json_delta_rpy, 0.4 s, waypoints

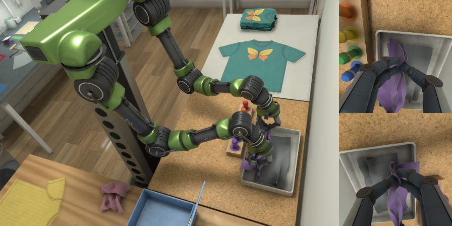R 593 -127 97, -2 0 -100, -100 4 2, 0, tips 0 -3 143, 12 10 146, -12 10 145. L 592 61 98, -2 1 -100, 100 -2 -2, 0, tips 0 15 144, 12 0 145, -12 2 146. Camera 664 -714 1096, -39 56 -73, 91 37 -20

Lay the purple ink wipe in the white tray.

{"right": {"position": {"x": 44.7, "y": -0.3, "z": -35.7}, "rotation": {"roll": -0.1, "pitch": -0.3, "yaw": -3.6}, "thumb": {"thumb_x": 0.0, "thumb_y": 6.2, "thumb_z": -2.8}, "index": {"index_x": 0.0, "index_y": -7.8, "index_z": -3.0}, "middle": {"middle_x": 0.0, "middle_y": -6.5, "middle_z": -2.6}}, "left": {"position": {"x": 42.9, "y": -0.6, "z": -36.3}, "rotation": {"roll": -0.1, "pitch": -0.3, "yaw": 0.0}, "thumb": {"thumb_x": 0.0, "thumb_y": -8.0, "thumb_z": -3.3}, "index": {"index_x": 0.0, "index_y": 5.2, "index_z": -2.5}, "middle": {"middle_x": 0.0, "middle_y": 7.7, "middle_z": -3.7}}}
